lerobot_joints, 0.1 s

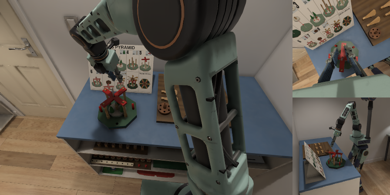R joints -36 25 10 92 -29 54 76, 501 331 244, 38 -9 -92, -26 -97 -1, 26. Torso joints 405. Base. Head 5 48. Camera -1 142 680, 67 6 -74, 9 -100 0
{"j1.pos": -36.5, "j2.pos": 25.3, "j3.pos": 10.2, "j4.pos": 92.1, "j5.pos": -29.5, "j6.pos": 54.2, "j7.pos": 76.0, "grip.pos": 19, "t1.pos": 405.1, "forward.pos": 0.0, "left.pos": 0.0, "turn_left.pos": 0.0, "pan.pos": 5.1, "tilt.pos": 48.1}

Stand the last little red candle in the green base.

{"j1.pos": -30.0, "j2.pos": 23.1, "j3.pos": 9.1, "j4.pos": 96.1, "j5.pos": -27.6, "j6.pos": 50.2, "j7.pos": 69.5, "grip.pos": 19, "t1.pos": 405.1, "forward.pos": -0.1, "left.pos": 0.1, "turn_left.pos": 0.0, "pan.pos": 5.1, "tilt.pos": 48.0}
